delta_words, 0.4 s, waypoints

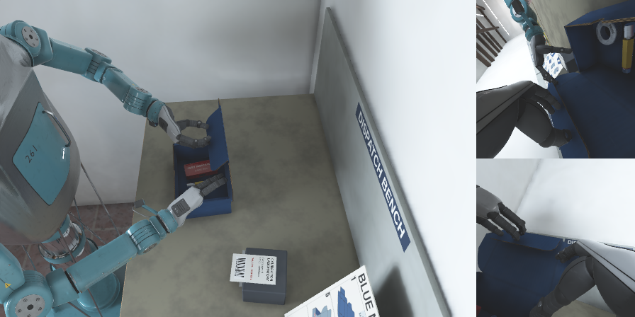R -113 910 663, 49 51 71, 66 -75 7, 96, tips 16 -12 123, 21 103 125, 4 106 125. L -124 842 812, 96 25 11, -12 4 99, 44, tips 15 -17 124, 22 -75 125, 4 -76 125. Base. Camera 1046, -3 76 65, 100 3 0

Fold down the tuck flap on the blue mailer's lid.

R down 4 near 1 tipaway 0t493495497i500502499m500500500 L right 12 down 14 away 2 ccw 1 tipleft 1 open 1t500500500i500500499m500500500 B500501500
